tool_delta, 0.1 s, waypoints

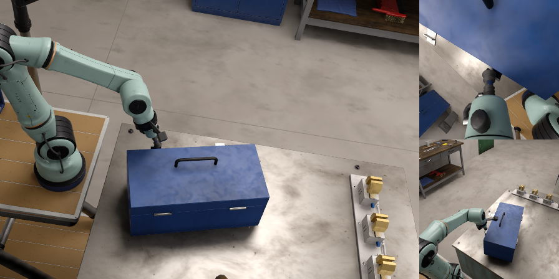R -7 1165 926, 36 93 -7, -62 19 -77, 40. Camera 1326, 10 77 64, 99 -13 0

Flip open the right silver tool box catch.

R493494502500500500500
